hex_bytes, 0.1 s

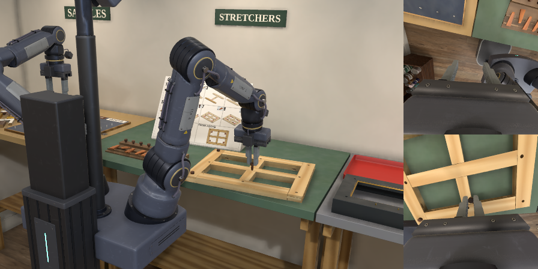R 181 477 1246, 9 98 15, 88 0 -48, 13. L -546 320 1503, 0 100 0, 92 0 -39, 59. Base. Camera 560, 1 30 95, 100 -2 0

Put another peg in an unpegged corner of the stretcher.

7B994B7F9800800800FFF800800800800800800772800800800
